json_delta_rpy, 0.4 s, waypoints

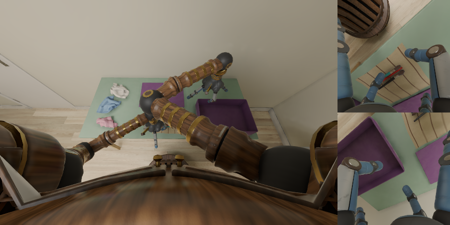R 591 -275 1123, 0 0 -100, 98 21 0, 78, tips 0 -49 178, 141 0 162, 0 48 178, -145 0 159. L 408 104 898, 0 0 -100, -6 100 0, 78, tips 0 49 178, 141 0 162, 0 -48 178, -140 0 162. Base. Head 0 62. Camera 100 2 1786, 47 0 -89, 0 -100 0

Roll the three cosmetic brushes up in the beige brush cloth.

{"right": {"position": {"x": -2.2, "y": 0.3, "z": -1.5}, "rotation": {"roll": -0.1, "pitch": 0.1, "yaw": -0.9}, "grip": 0.34, "thumb": {"thumb_x": 0.0, "thumb_y": 5.2, "thumb_z": 0.8}, "index": {"index_x": 4.1, "index_y": 0.0, "index_z": -3.7}, "middle": {"middle_x": 0.0, "middle_y": -4.8, "middle_z": 0.8}, "ring": {"ring_x": -1.4, "ring_y": 0.0, "ring_z": -1.4}}, "left": {"position": {"x": 1.7, "y": 5.4, "z": -7.9}, "rotation": {"roll": 0.2, "pitch": 0.2, "yaw": 5.2}, "grip": 0.34, "thumb": {"thumb_x": 0.0, "thumb_y": -5.8, "thumb_z": 0.5}, "index": {"index_x": 4.4, "index_y": 0.0, "index_z": -4.1}, "middle": {"middle_x": 0.0, "middle_y": 5.3, "middle_z": 0.9}, "ring": {"ring_x": -6.0, "ring_y": 0.0, "ring_z": -4.8}}, "base": {"forward": 0.0, "left": 0.2, "turn_left": 0.0}, "head": {"pan": 0.1, "tilt": 0.0}}
